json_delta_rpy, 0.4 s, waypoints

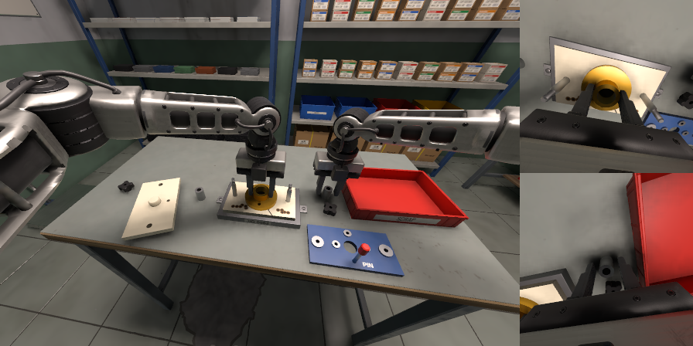R 491 -192 27, 0 0 -100, -12 -99 0, 41. L 453 6 59, 0 0 -100, -12 -99 0, 44. Base. Head 1 40. Camera 125 2 400, 76 2 -64, 2 -100 0

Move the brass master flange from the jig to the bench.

{"right": {"rotation": {"roll": 0.0, "pitch": -0.1, "yaw": 0.1}, "grip": 0.39}, "left": {"position": {"x": 0.0, "y": 0.0, "z": 60.0}, "rotation": {"roll": 0.1, "pitch": 0.0, "yaw": 0.3}, "grip": 0.30}, "base": {"forward": -0.5, "left": 0.0, "turn_left": 0.0}, "head": {"pan": 0.3, "tilt": -0.2}}
